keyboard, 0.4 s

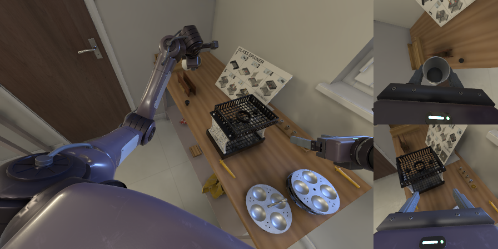R 368 350 229, -4 70 71, 100 0 6, 86. L 30 330 664, 8 70 71, 2 71 -71, 55. Base. Head 27 50. Camera 666, 0 77 63, 100 0 0

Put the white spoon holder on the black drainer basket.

L> d72 s53 k4 q5 l14 x4
